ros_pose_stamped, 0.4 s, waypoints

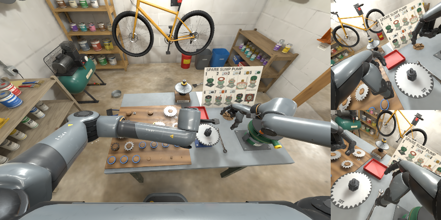R 478 -327 203, -6 22 -97, 99 14 -3, 52, tips 17 0 124, 28 93 125, 6 44 75, -13 40 67. L 459 -155 198, -2 -27 -96, -100 6 0, 31, tips 17 -14 109, 27 -79 110, 6 -44 75, -13 -40 67. Base. Head 0 50. Camera 125 1 708, 64 0 -77, 0 -100 0
right_pose: {position: {x: 0.4780, y: -0.3272, z: 0.2029}, orientation: {x: -0.654, y: -0.748, z: -0.063, w: 0.093}}
right_gripper: {position: 0.0521}
right_thumb: {thumb_x: 0.0168, thumb_y: -0.0003, thumb_z: 0.1236}
right_index: {index_x: 0.0278, index_y: 0.0929, index_z: 0.1251}
right_middle: {middle_x: 0.0056, middle_y: 0.0438, middle_z: 0.0748}
right_ring: {ring_x: -0.0131, ring_y: 0.0403, ring_z: 0.0667}
left_pose: {position: {x: 0.4588, y: -0.1553, z: 0.1980}, orientation: {x: 0.679, y: -0.721, z: 0.093, w: 0.102}}
left_gripper: {position: 0.0306}
left_thumb: {thumb_x: 0.0173, thumb_y: -0.0141, thumb_z: 0.1089}
left_index: {index_x: 0.0269, index_y: -0.0788, index_z: 0.1101}
left_middle: {middle_x: 0.0056, middle_y: -0.0438, middle_z: 0.0750}
left_ring: {ring_x: -0.0131, ring_y: -0.0402, ring_z: 0.0666}
base: {forward: 0.0000, left: 0.0000, turn_left: 0.000}
head: {pan: -0.001, tilt: 0.880}

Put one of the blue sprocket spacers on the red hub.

right_pose: {position: {x: 0.5001, y: -0.3545, z: 0.2059}, orientation: {x: -0.548, y: -0.833, z: -0.041, w: 0.062}}
right_gripper: {position: 0.0520}
right_thumb: {thumb_x: 0.0162, thumb_y: -0.0002, thumb_z: 0.1239}
right_index: {index_x: 0.0277, index_y: 0.0928, index_z: 0.1254}
right_middle: {middle_x: 0.0056, middle_y: 0.0439, middle_z: 0.0742}
right_ring: {ring_x: -0.0132, ring_y: 0.0403, ring_z: 0.0668}
left_pose: {position: {x: 0.4433, y: -0.1049, z: 0.1869}, orientation: {x: 0.649, y: -0.753, z: 0.071, w: 0.081}}
left_gripper: {position: 0.0308}
left_thumb: {thumb_x: 0.0174, thumb_y: -0.0136, thumb_z: 0.1096}
left_index: {index_x: 0.0268, index_y: -0.0787, index_z: 0.1105}
left_middle: {middle_x: 0.0056, middle_y: -0.0438, middle_z: 0.0746}
left_ring: {ring_x: -0.0131, ring_y: -0.0401, ring_z: 0.0667}
head: {pan: -0.003, tilt: 0.880}
